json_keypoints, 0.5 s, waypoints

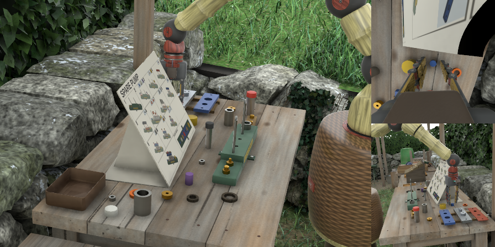R 616 -336 38, 2 15 -99, 99 -14 0, 41. Base. Camera 751 1636 804, -9 -92 -38, -100 8 5
{"arm": {"points": [613.9, -353.8, 156.3, 586.2, -331.4, 37.7, 646.7, -340.1, 37.7]}, "base": [0.0, 0.0, 0.000]}

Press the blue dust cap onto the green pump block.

{"arm": {"points": [613.9, -353.7, 144.2, 586.3, -331.6, 25.5, 646.9, -339.9, 25.6]}, "base": [-0.1, 0.1, 0.000]}
